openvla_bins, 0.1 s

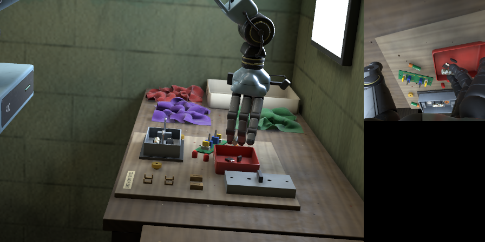R 180 21 1671, -5 94 33, -28 30 -91, 152, tips 0 -112 163, 30 126 155, 0 75 177, -30 75 178. Camera 1326, 7 -96 -26

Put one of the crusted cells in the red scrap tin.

128 131 129 128 128 128 255 128 128 128 128 128 128 128 128 128 128 128 128
